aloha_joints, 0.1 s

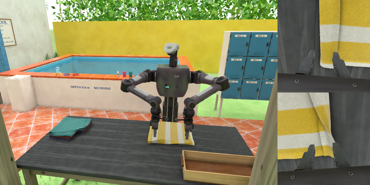R joints 87 33 -106 101 -74 -6 67, 444 -120 77, 0 0 -100, 100 1 0, 37. L joints 98 31 -121 104 -62 1 72, 442 129 78, 0 0 -100, -100 0 0, 37. Torso joints 765. Base. Camera 1751 -37 898, -93 -15 -34, -16 99 -1
[1.718, 0.533, -2.110, 1.815, -1.088, 0.010, 1.252, 0.34, 1.514, 0.570, -1.842, 1.761, -1.285, -0.112, 1.176, 0.33, 0.765, 0.000, 0.000, 0.000]

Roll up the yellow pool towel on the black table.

[1.717, 0.532, -2.111, 1.812, -1.087, 0.009, 1.251, 0.34, 1.494, 0.549, -1.849, 1.657, -1.278, -0.052, 1.096, 0.33, 0.765, 0.000, 0.000, 0.000]
